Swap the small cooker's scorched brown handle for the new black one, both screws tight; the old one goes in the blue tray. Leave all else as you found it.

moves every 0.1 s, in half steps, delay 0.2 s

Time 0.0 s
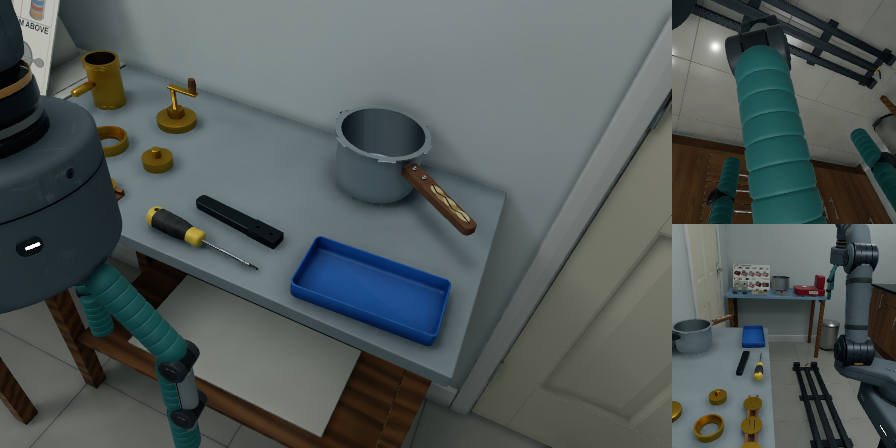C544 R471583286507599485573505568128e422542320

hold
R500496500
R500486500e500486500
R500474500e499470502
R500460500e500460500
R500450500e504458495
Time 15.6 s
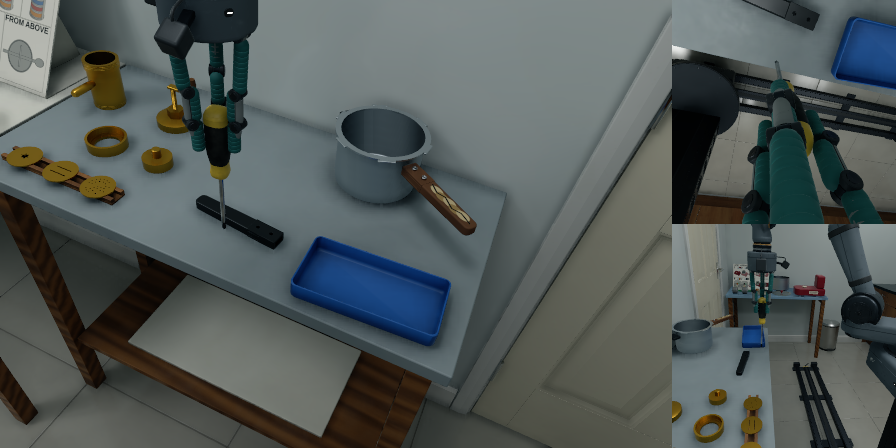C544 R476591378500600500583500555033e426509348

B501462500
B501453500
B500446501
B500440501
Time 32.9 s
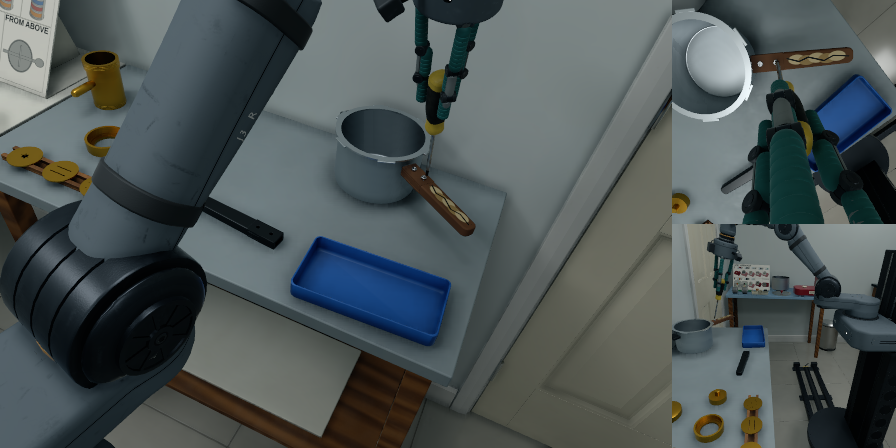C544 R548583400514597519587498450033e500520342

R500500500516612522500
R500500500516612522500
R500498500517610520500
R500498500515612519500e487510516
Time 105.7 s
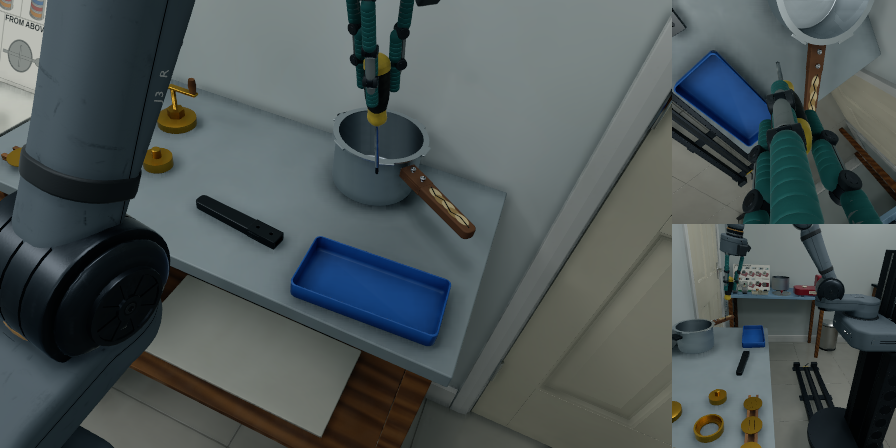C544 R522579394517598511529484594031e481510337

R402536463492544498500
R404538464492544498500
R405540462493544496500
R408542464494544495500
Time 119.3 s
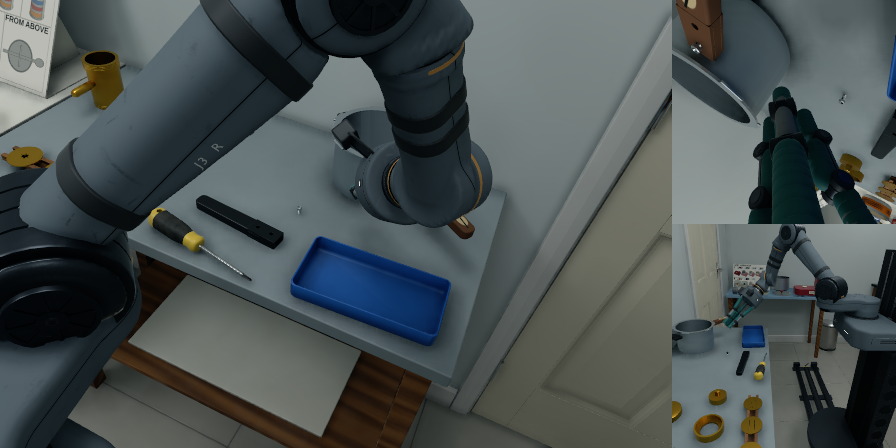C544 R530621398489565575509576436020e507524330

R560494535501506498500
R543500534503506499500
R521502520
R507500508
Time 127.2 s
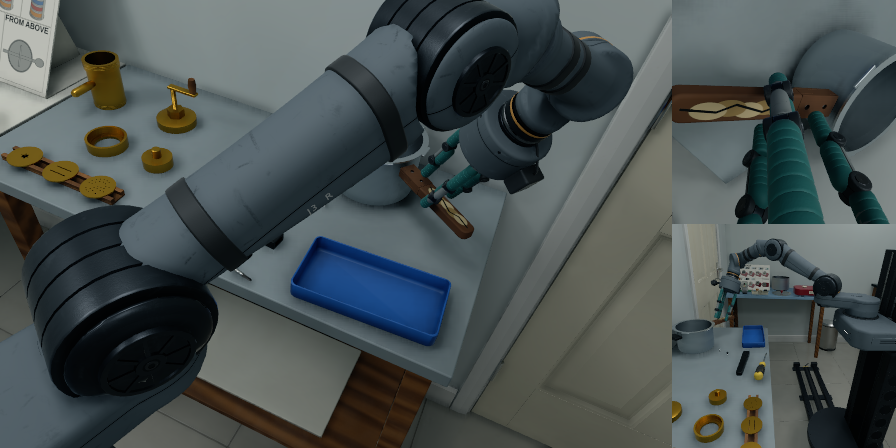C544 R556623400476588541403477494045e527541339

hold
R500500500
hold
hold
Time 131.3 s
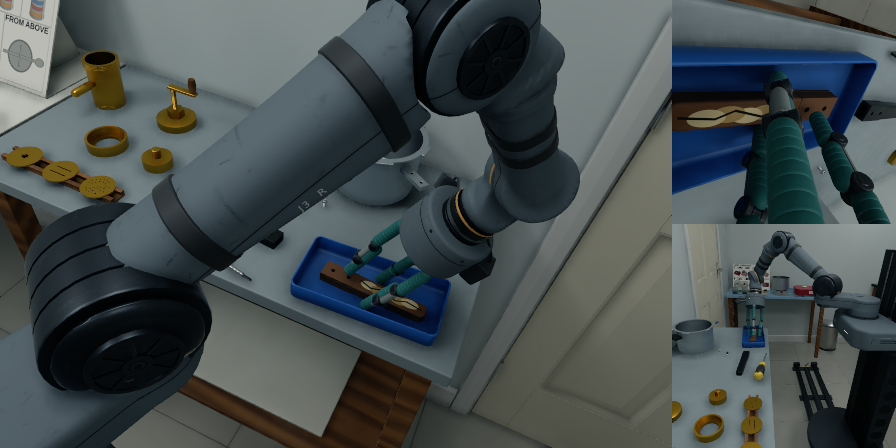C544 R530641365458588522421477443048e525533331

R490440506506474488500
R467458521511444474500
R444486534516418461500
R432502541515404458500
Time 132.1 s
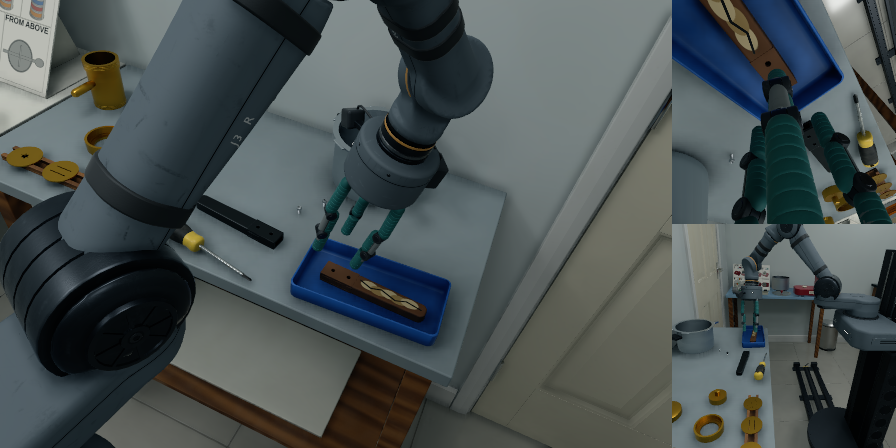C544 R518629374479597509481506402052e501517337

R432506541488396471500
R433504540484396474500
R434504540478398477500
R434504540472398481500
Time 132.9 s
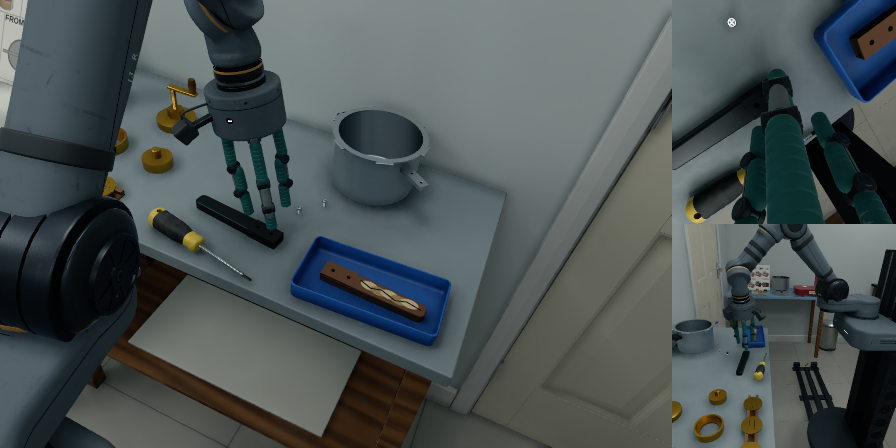C544 R489631391522597486596476483052e465520359

R458502526467440494500
R478500513481468497500
R493502505494488499500
hold
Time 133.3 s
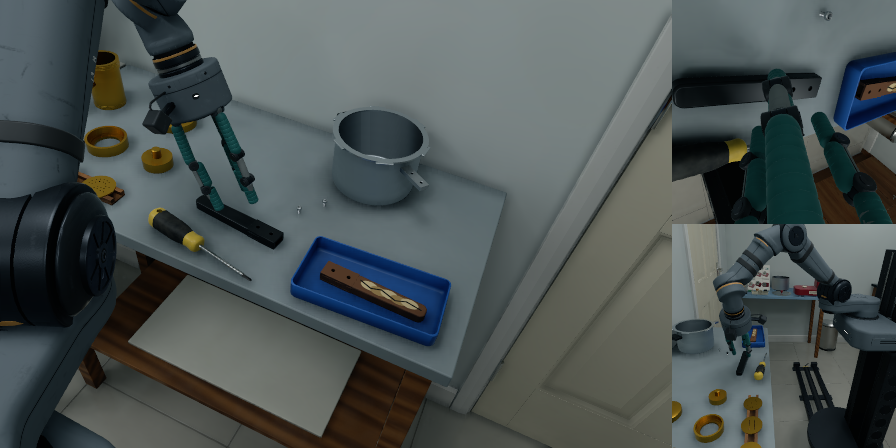C544 R477631399539589477585475547052e450530369

R501500498
hold
R504510497
R507522495
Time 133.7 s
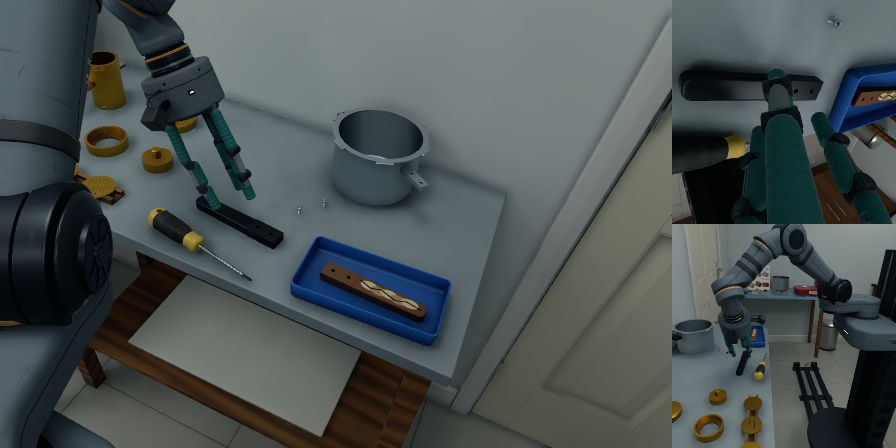C544 R477632399541588476582476553052e448531370

R511536492
R512542490501502503500
R509536491
R507522495
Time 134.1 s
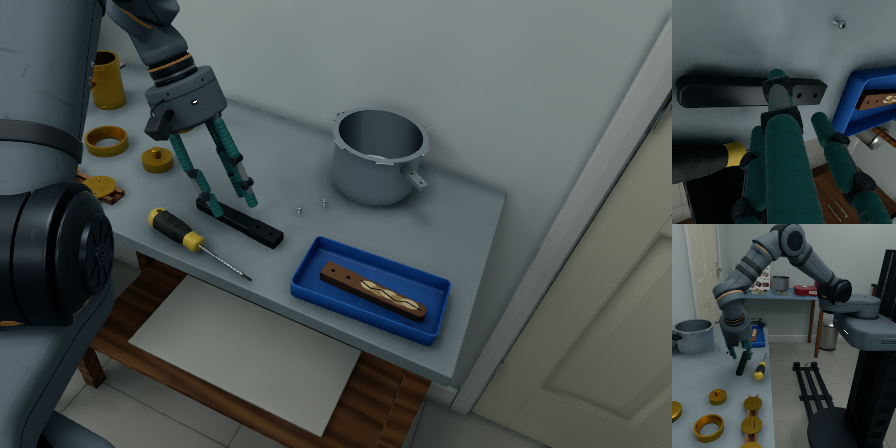C544 R478636398541588476582476552052e449533371

R506514496
R505512498
R503508499
hold
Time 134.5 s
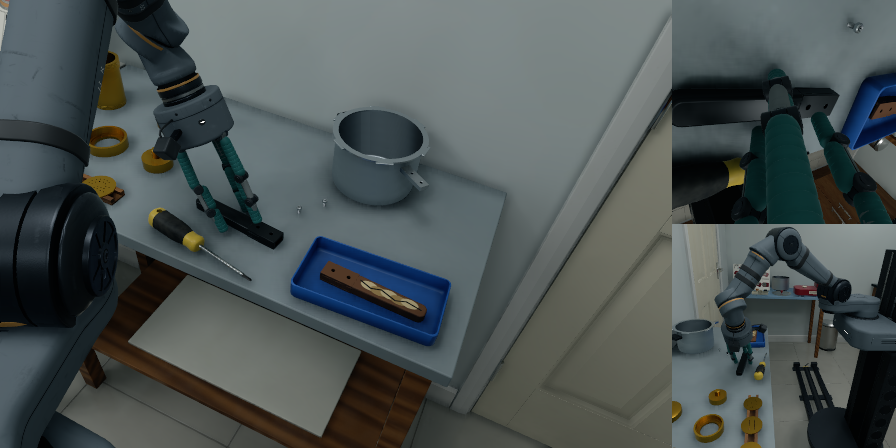C544 R479642397540589476582477552052e451535373

hold
R500500500500500500472
hold
hold
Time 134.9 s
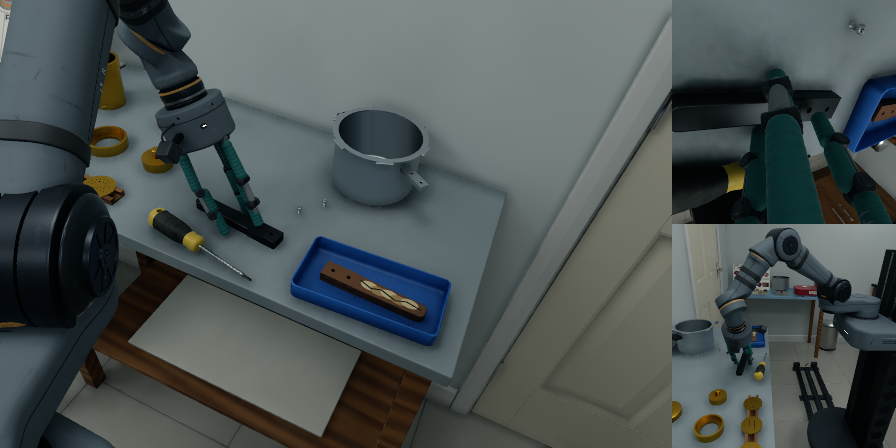C544 R480643397540589476583477551052e451535373

hold
hold
hold
hold
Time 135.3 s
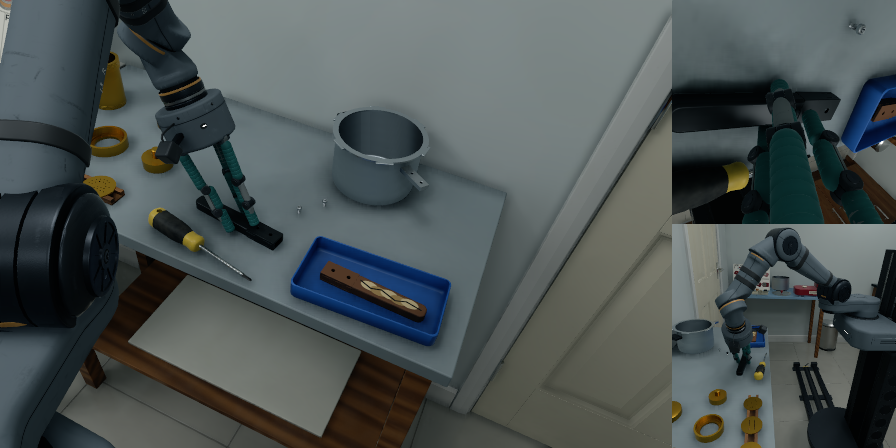C544 R480643397540589476583477551033e451535373

R503480499501502498500
R510458498505510498500
R532442494521538498500
R556438486537568494500
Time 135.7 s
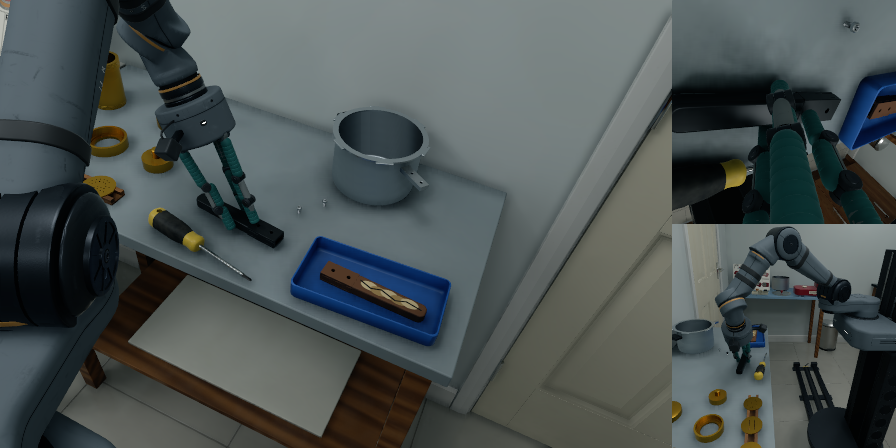C544 R480640397540589477583476550032e451535372

R571442485544586493500
R573450486543592495500
R574460486542594497500
R574466486541594499500
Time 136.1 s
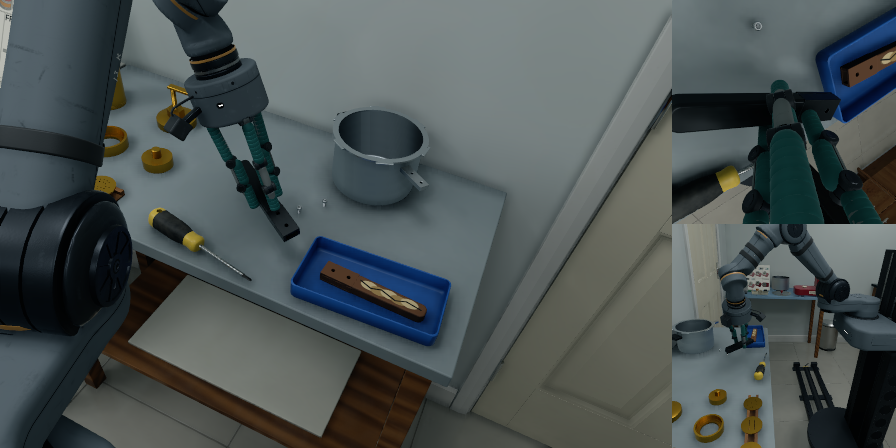C544 R492627394533593483594466495032e460523363

R575470485538596499500
R575474485537596503500
R574476486534598504500
R574478486533598506500
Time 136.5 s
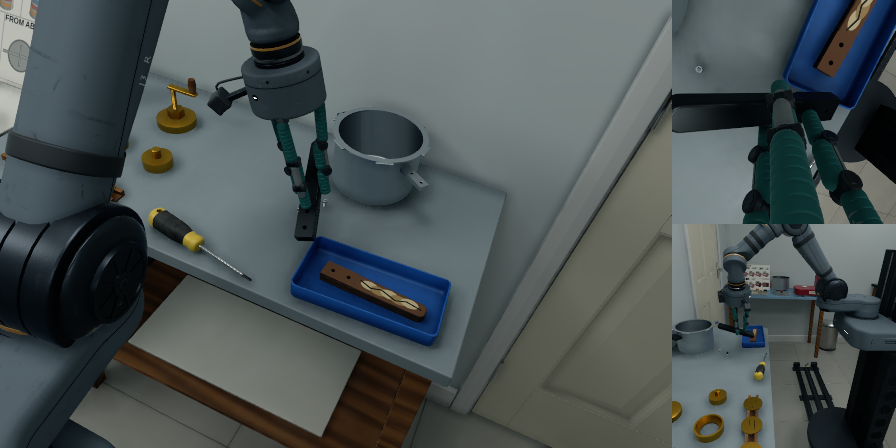C544 R508620391524597491564477426032e472517353

R574480486529598508500
R574480486529598510500
R574482486527598514500
R575484485524598515500
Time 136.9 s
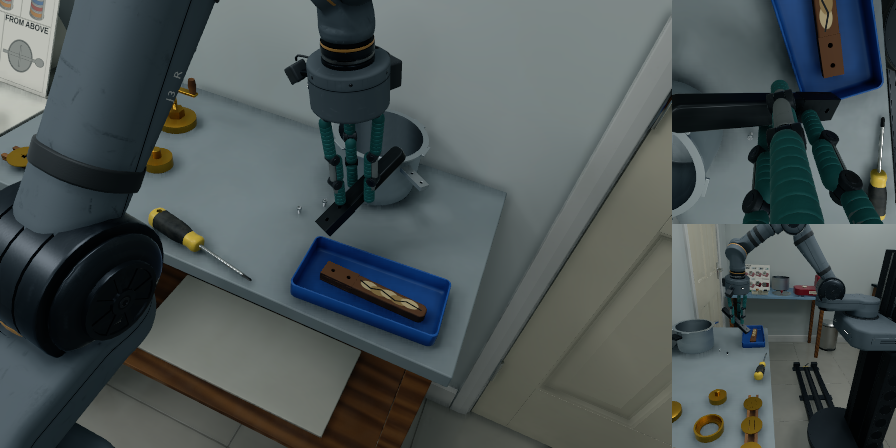C544 R524616388515599499496500400032e483515345

R574488486520598517500
R574490486519598521500
R574496486516600522500
R575502485515600523500
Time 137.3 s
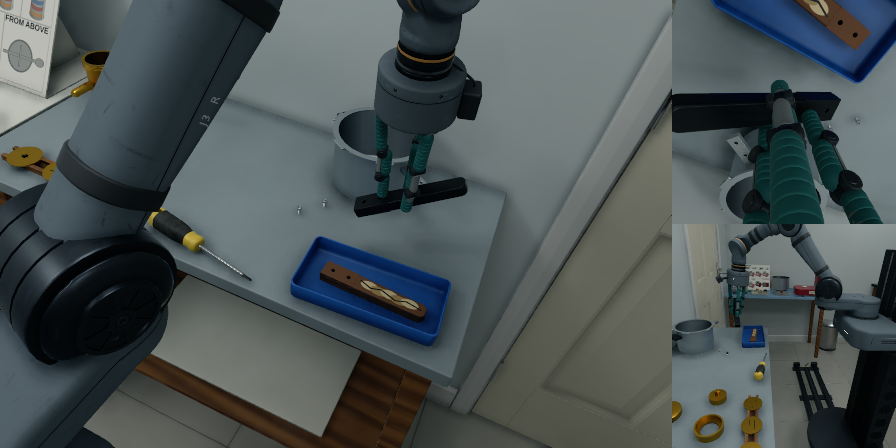C544 R540613384506599509429510430032e495517340

R574512486511598526500
R571520489509594527500
R545528505505568521500
R516528517503538511500
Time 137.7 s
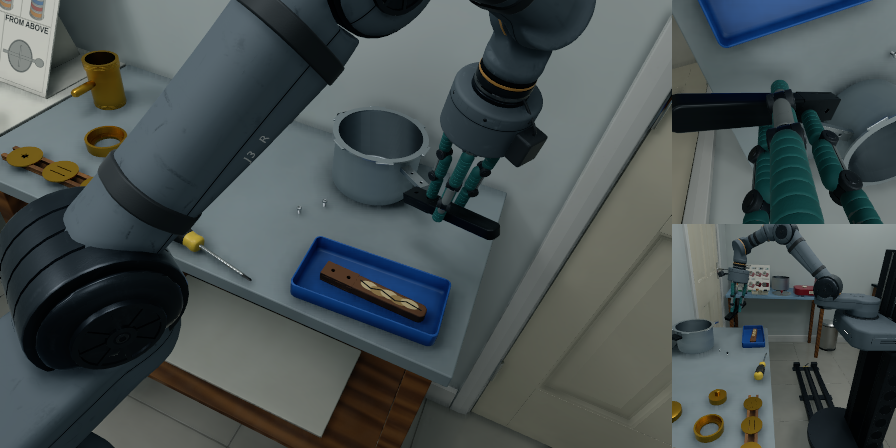C544 R556614381496598517400496498032e510524337

R498518517501516503500
hold
hold
hold
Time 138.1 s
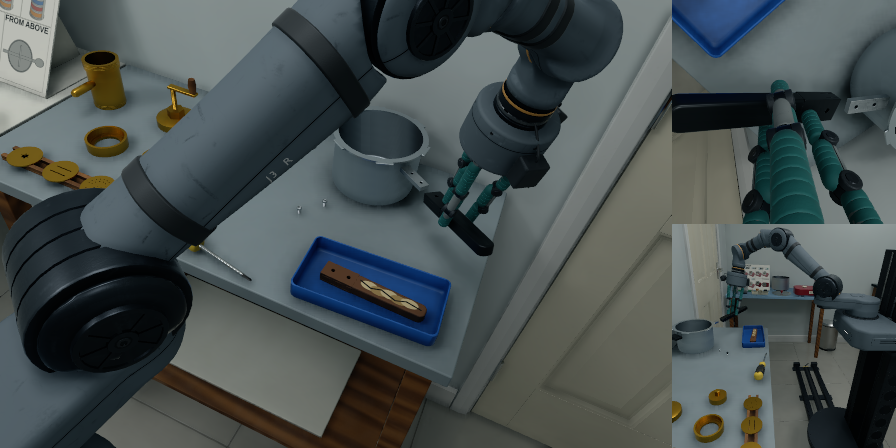C544 R560619383493598521404488524032e517531338

R494500512
R488498523
R488498523
R493498514
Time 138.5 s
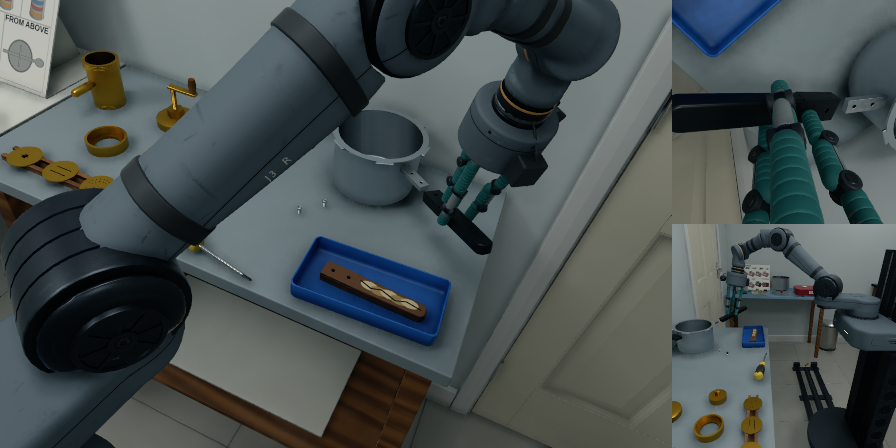C544 R559619385493598521403488523032e517531338

R496500507
R497500505
R500502504
R503504504
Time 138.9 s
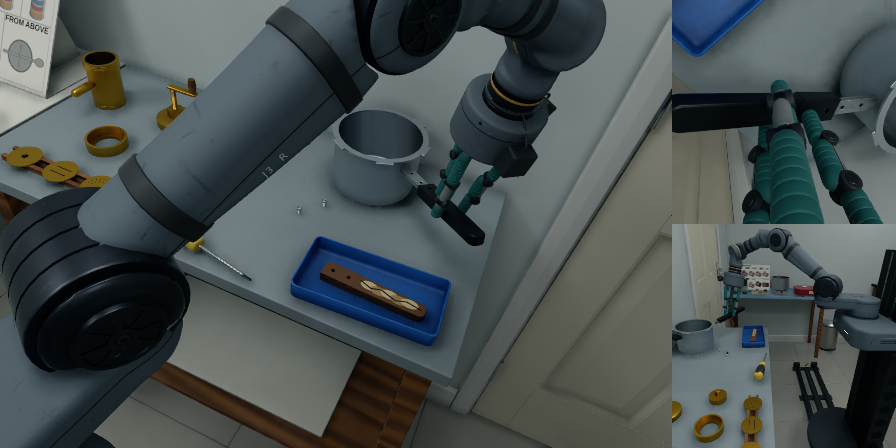C544 R558618388493598521403489523032e516531340

R504504502
R504504502502498501500
R504506505506494501500
R505508507512488504500
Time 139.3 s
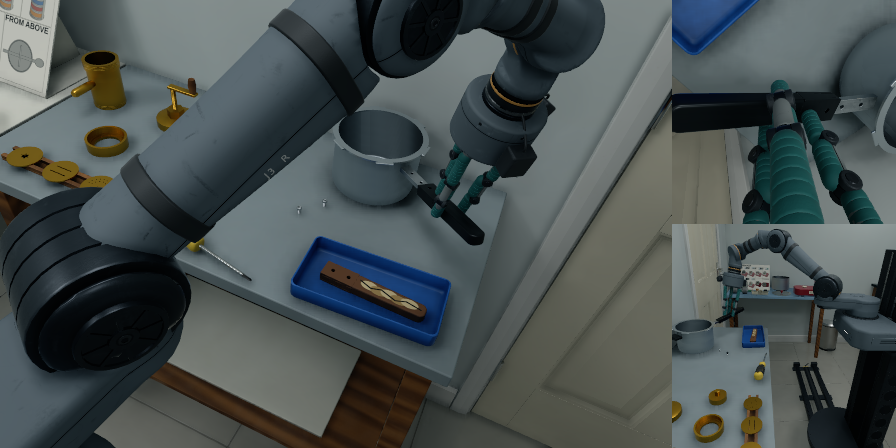C544 R558619388493598521403488523032e516532341

R510512507517482506500
R514516507522476509500
R514516507526474511500
R513514509526474511500
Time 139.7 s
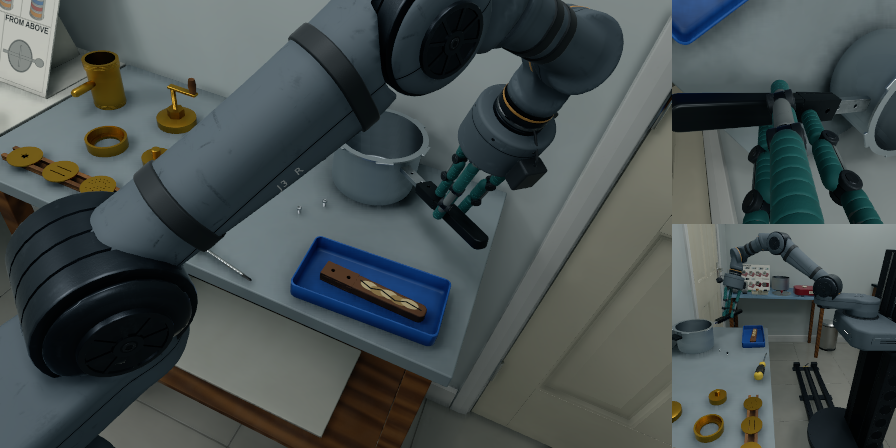C544 R559621390487595529402483511032e520534339

R507508508517484506500
hold
hold
hold
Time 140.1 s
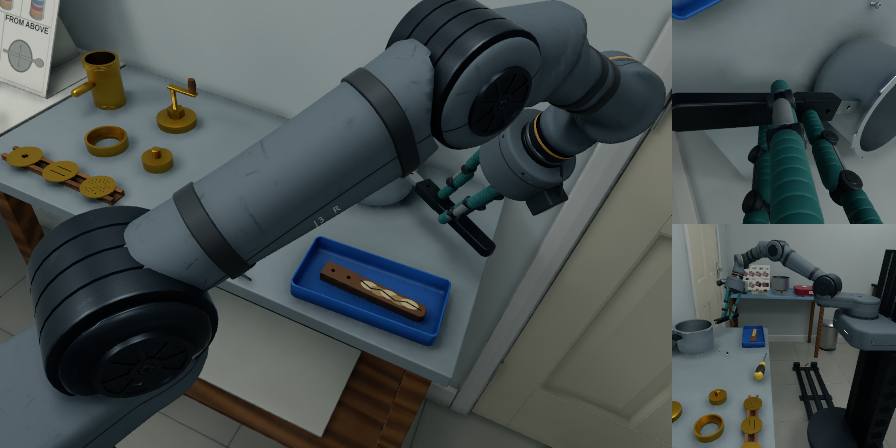C544 R562624391476588540403476493032e530542335

R496500507
R492500516
R485498524
R485498526
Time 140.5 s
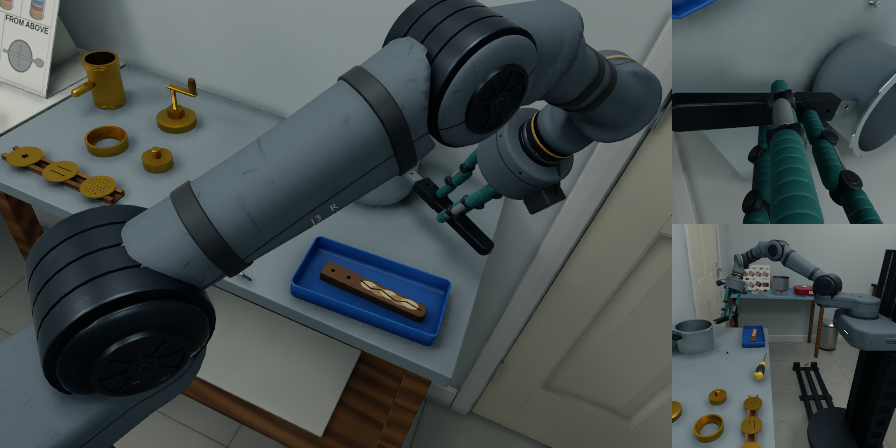C544 R561624392476589540403477493032e529542335

R485500524
R486500522
R489498517
R493498514
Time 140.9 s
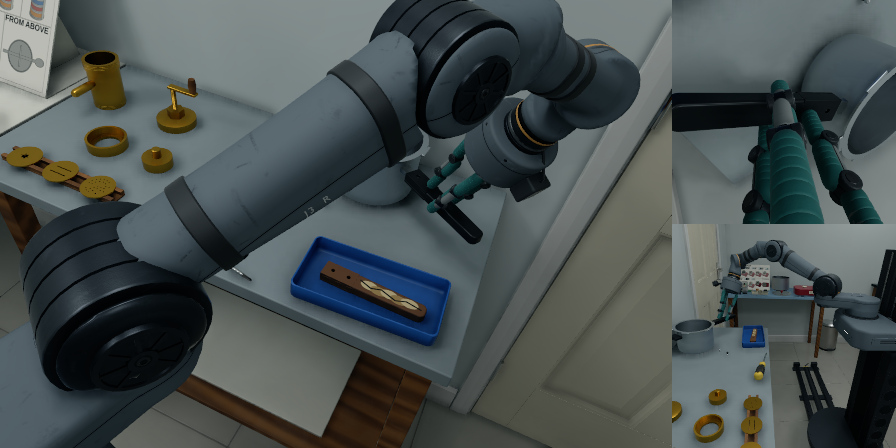C544 R558624398476589540403477493032e527542338

R495498511
R495500509
R497500505502500501500
hold
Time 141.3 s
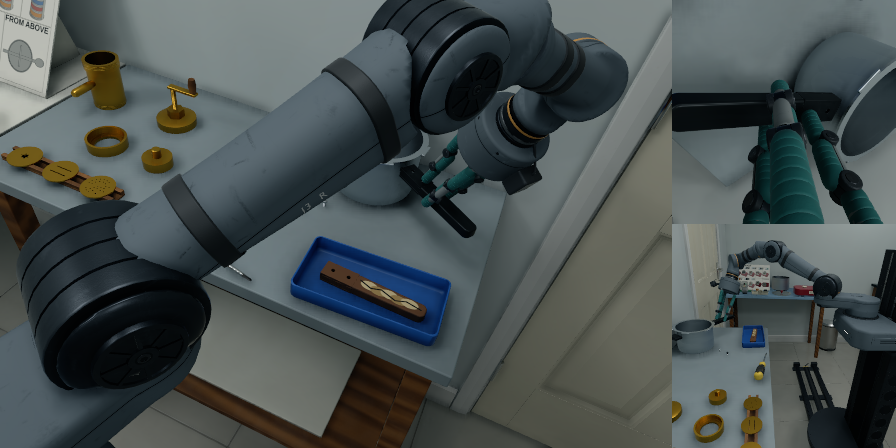C544 R556624400476589539403477493032e526543340

hold
R499500502500500500516
R500500500
R501498498
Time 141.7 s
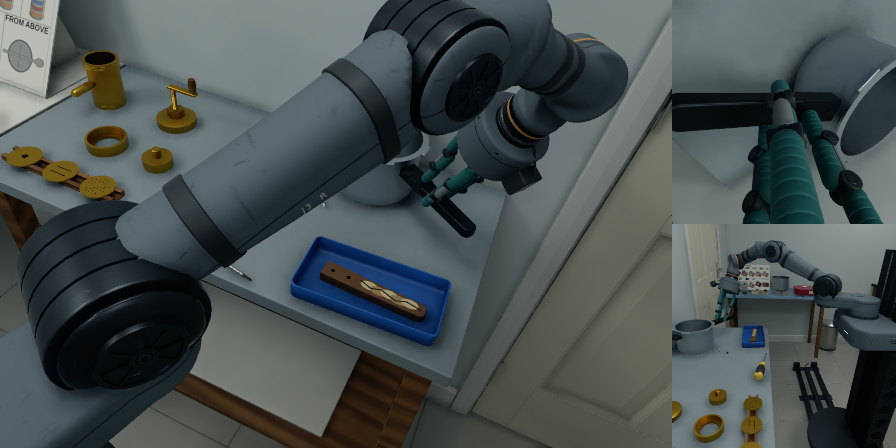C544 R556624400476589540403477493032e526543340

R502496496
R503484495
R502472492500498500488
R495456484505490496500
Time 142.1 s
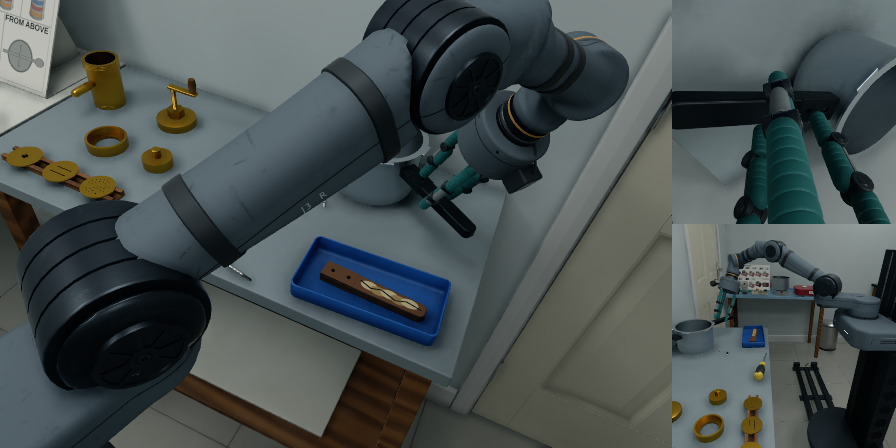C544 R556623400476589540403477493048e526543340

R485448477512480490500
R461460475524460479500
R435480478534440468500
R423504488539430459500e439448478
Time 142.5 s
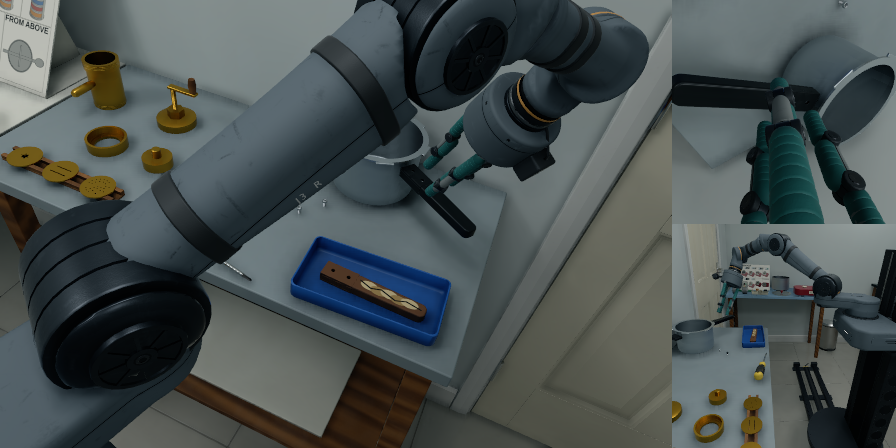C544 R555613397477587543403483481036e524535336

R422522498540428453500
R424536508539430450500
R428542513537434449500
R434546515537438449500
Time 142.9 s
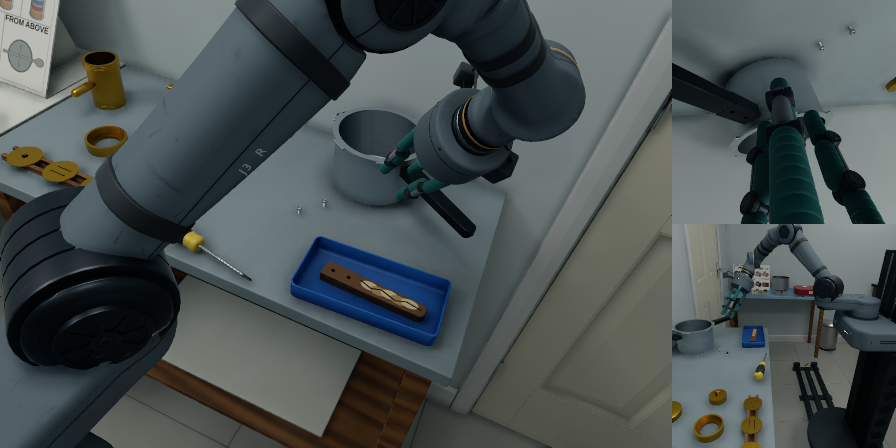C544 R538615395479580556426525438036e512523331

R435552521535440448500e477532519
R439558527534444448500e483544525
R445564537530452450500e487554529
R461566536524464458500e493558530
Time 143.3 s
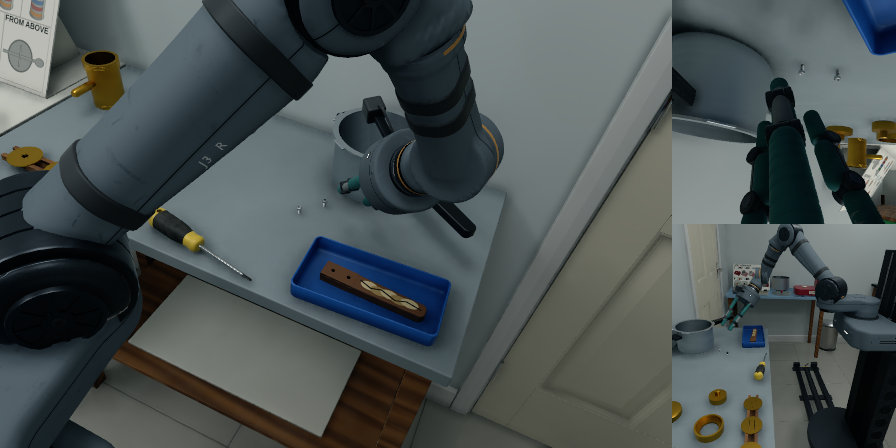C544 R524626399480571568475563427036e506526334

R471556530518474469500
R482538522511482479500
R492516512505492489500
hold
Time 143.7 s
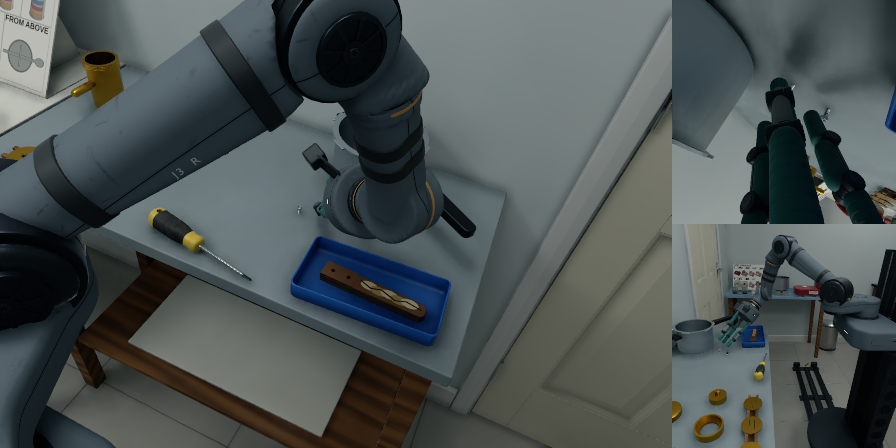C544 R516639407481564574512576437036e505538340

hold
hold
R496506512498500499500
R494512521
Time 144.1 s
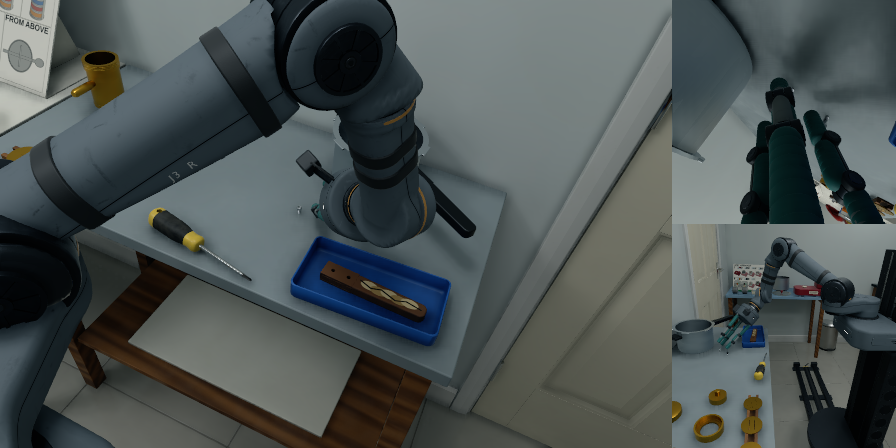C544 R515639407481564575515577438036e505540341

R492514525
R494510521
R495506513
R499506506
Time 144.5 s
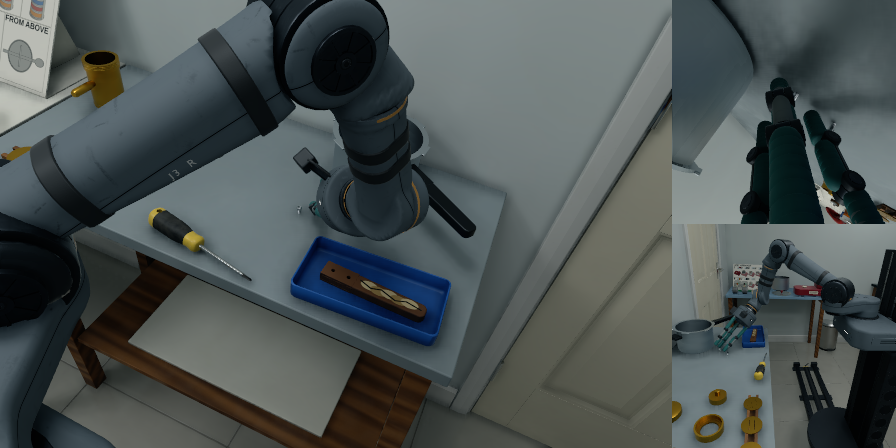C544 R514642412481564574515576437036e504542343

hold
R500504500
hold
hold
R500502500498500499471
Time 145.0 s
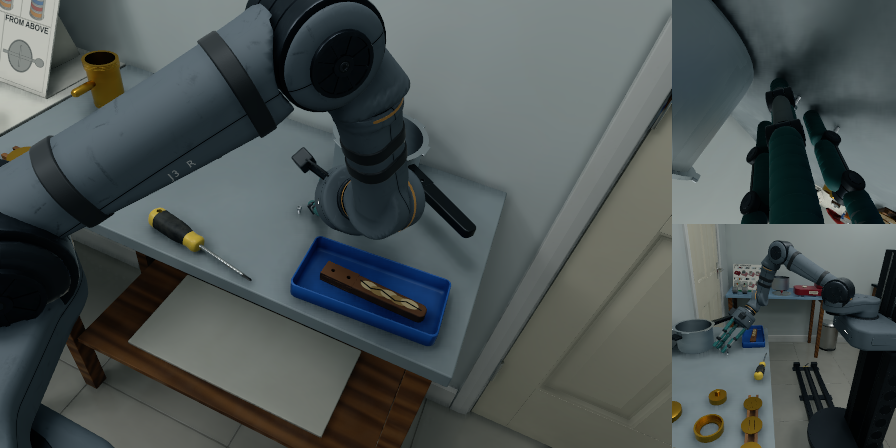C544 R514642413481564574516577438036e503543345

R499498502
hold
hold
hold
hold
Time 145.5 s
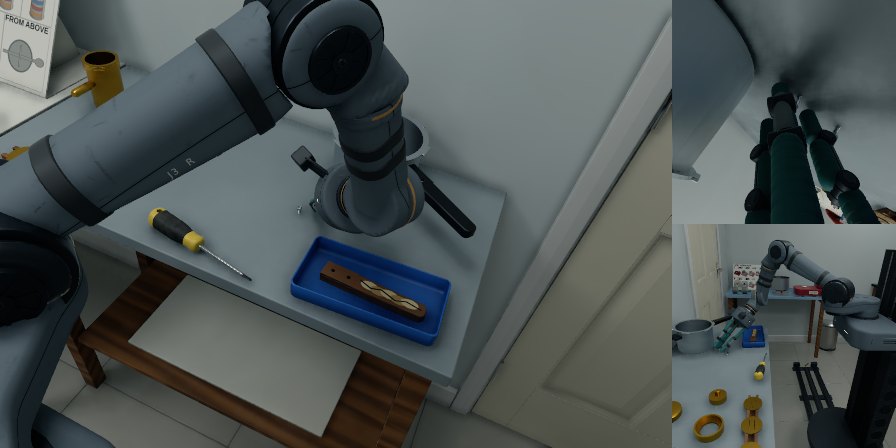C544 R514642413482565574516576437024e503542345

hold
hold
hold
R503488499
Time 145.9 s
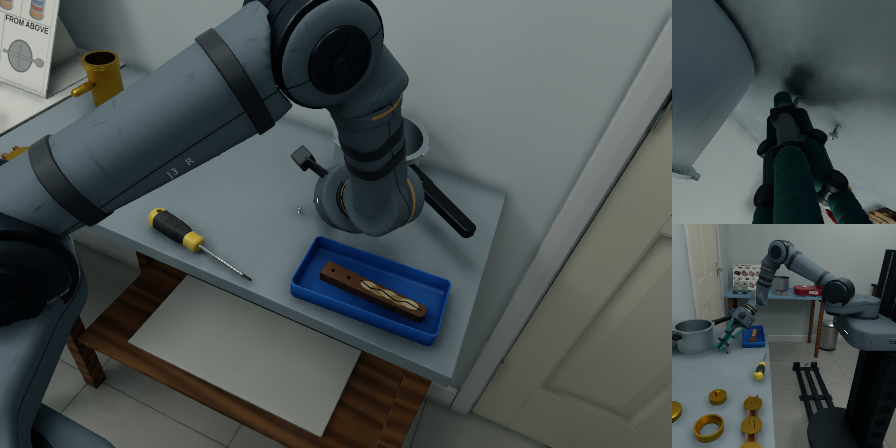C544 R514642413482565574516576437011e503542345

R505476496
R512464477
R524456458
R547452448
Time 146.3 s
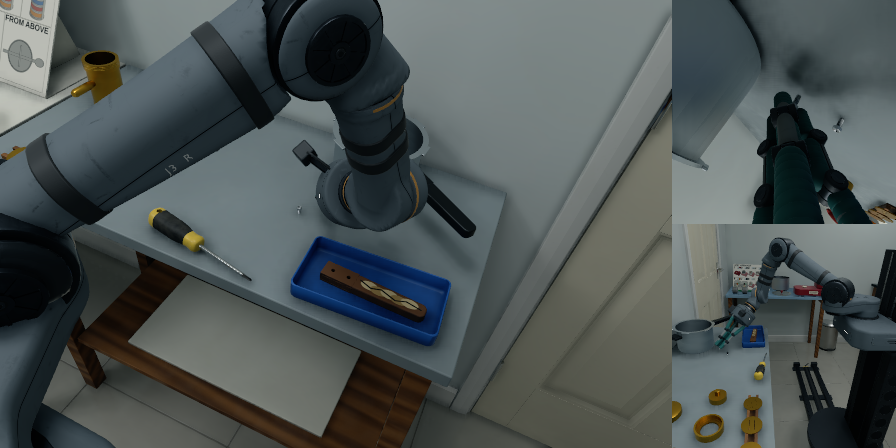C544 R514639412482565574516576437011e502540344

R564454445501498503500
R576456453
R583456461
R585454470
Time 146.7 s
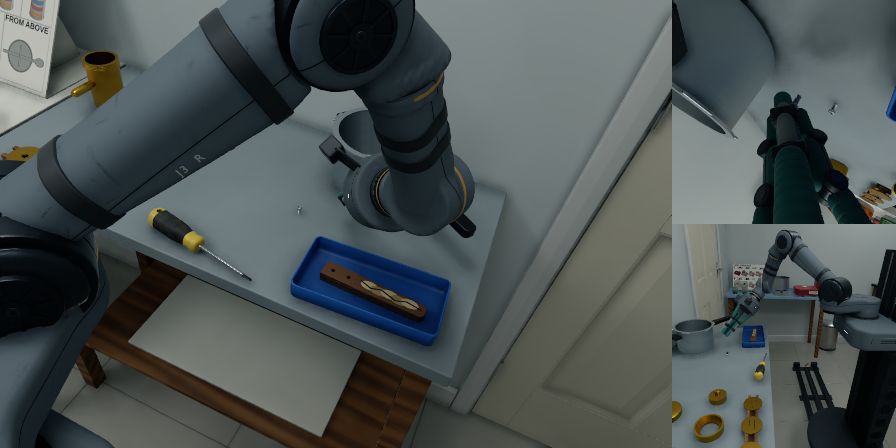C544 R525629401482565574516576437011e506533335

R586454477
R587456493
R583462509
R559484521
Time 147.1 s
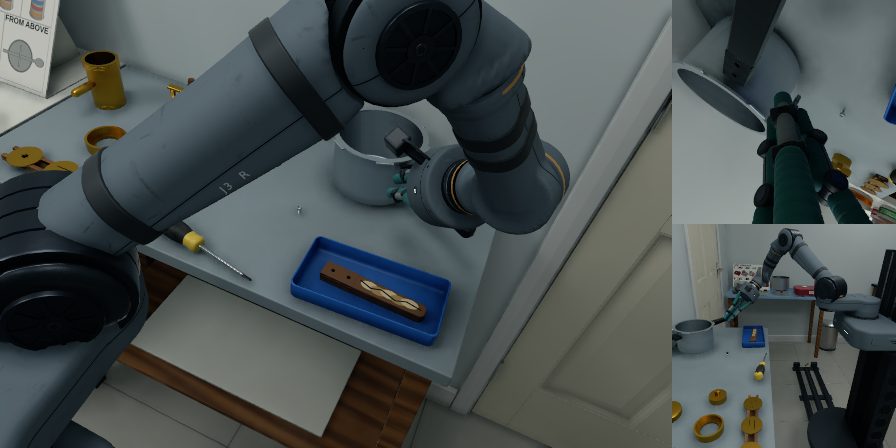C544 R543619395481565573516576437011e515531328

R532506525
R511510519
hold
hold
